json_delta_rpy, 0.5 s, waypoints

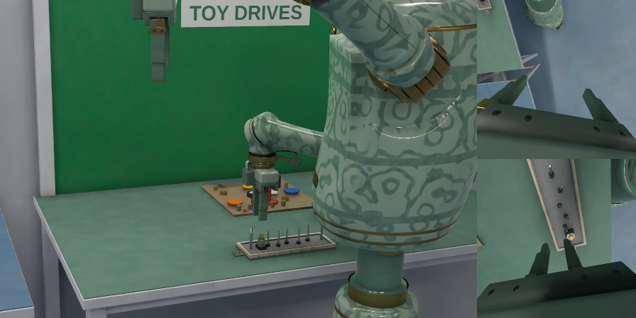R 233 -311 890, 1 0 -100, -30 96 0, 28. L 444 242 1337, 0 0 -100, 0 100 0, 110. Base. Camera 367 1528 1550, -4 -96 -27, -100 3 3

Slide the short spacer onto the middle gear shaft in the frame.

{"right": {"position": {"x": 13.8, "y": -140.6, "z": -4.3}, "rotation": {"roll": -0.2, "pitch": 0.2, "yaw": -32.4}, "grip": 0.13}, "left": {"position": {"x": 0.1, "y": -0.3, "z": -0.1}}, "base": {"forward": 0.0, "left": 0.1, "turn_left": 0.0}}
